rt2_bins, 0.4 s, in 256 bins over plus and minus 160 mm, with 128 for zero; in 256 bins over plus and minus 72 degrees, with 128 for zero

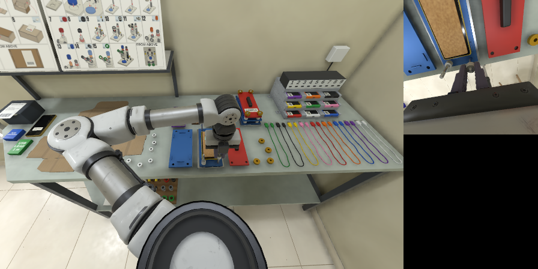R 558 -67 82, 0 0 -100, 3 -100 0, 17. Base. Head 0 50. Camera 247 0 573, 64 0 -77, 0 -100 0

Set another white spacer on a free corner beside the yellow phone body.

0 128 128 99 128 128 128 232 128 128 128 128 128
